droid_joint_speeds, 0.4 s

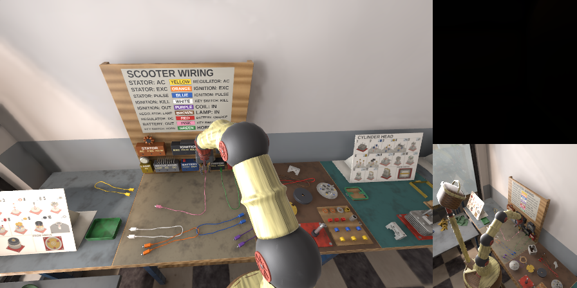R joints -6 24 25 83 -6 36 21, 716 52 96, 21 -4 -98, -19 -98 0, 23. Torso joints 213. Base. Camera 60 170 863, 73 -21 -65, -27 -96 0

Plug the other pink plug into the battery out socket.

[-0.03, -0.18, 0.01, 0.14, -0.01, 0.02, 0.03, 0.82, 0.000, 0.000, 0.000, 0.000]
